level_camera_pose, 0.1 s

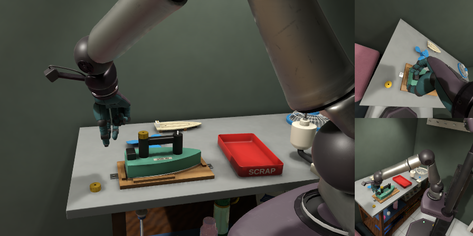R -168 293 707, 3 100 -8, 3 8 100, 36, tips 15 21 125, 23 72 126, 6 72 126, -10 40 66, -21 39 60. Base. Camera 426, 0 32 95, 100 -1 0
R458573427503600492503508600036t500500500i500500500m500500500r500500500l500500500 B500500500

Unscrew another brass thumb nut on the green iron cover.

R463570430503600496555502584036t501499500
